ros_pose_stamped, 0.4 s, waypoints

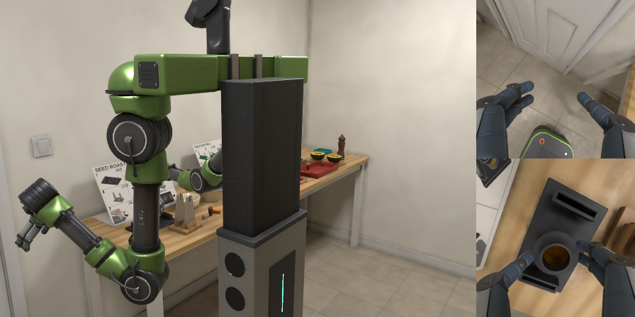R 744 -308 866, 3 -11 -99, -86 -52 3, 62, tips 0 -40 145, 12 39 147, -12 39 147. L 492 322 1051, 56 13 -82, 39 -91 12, 66, tips 0 42 145, 12 -41 147, -12 -41 146. Base. Camera -647 771 1560, 61 -76 -24, -78 -62 0
right_pose: {position: {x: 0.7435, y: -0.3076, z: 0.8662}, orientation: {x: 0.870, y: -0.490, z: 0.039, w: 0.040}}
right_gripper: {position: 0.0621}
right_thumb: {thumb_x: 0.0000, thumb_y: -0.0401, thumb_z: 0.1453}
right_index: {index_x: 0.0115, index_y: 0.0390, index_z: 0.1466}
right_middle: {middle_x: -0.0115, middle_y: 0.0393, middle_z: 0.1467}
left_pose: {position: {x: 0.4921, y: 0.3219, z: 1.0512}, orientation: {x: -0.929, y: -0.211, z: -0.302, w: 0.002}}
left_gripper: {position: 0.0662}
left_thumb: {thumb_x: 0.0000, thumb_y: 0.0421, thumb_z: 0.1454}
left_index: {index_x: 0.0115, index_y: -0.0412, index_z: 0.1467}
left_middle: {middle_x: -0.0115, middle_y: -0.0412, middle_z: 0.1465}
base: {forward: 0.0000, left: 0.0000, turn_left: 0.000}

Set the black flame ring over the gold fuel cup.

right_pose: {position: {x: 0.7441, y: -0.3069, z: 0.8545}, orientation: {x: 0.870, y: -0.490, z: 0.040, w: 0.039}}
right_gripper: {position: 0.0471}
right_thumb: {thumb_x: 0.0000, thumb_y: -0.0312, thumb_z: 0.1437}
right_index: {index_x: 0.0115, index_y: 0.0318, index_z: 0.1457}
right_middle: {middle_x: -0.0115, middle_y: 0.0308, middle_z: 0.1458}
left_pose: {position: {x: 0.4920, y: 0.3220, z: 1.0513}, orientation: {x: -0.929, y: -0.211, z: -0.303, w: 0.002}}
left_gripper: {position: 0.0661}
left_thumb: {thumb_x: 0.0000, thumb_y: 0.0417, thumb_z: 0.1453}
left_index: {index_x: 0.0115, index_y: -0.0408, index_z: 0.1467}
left_middle: {middle_x: -0.0115, middle_y: -0.0410, middle_z: 0.1464}
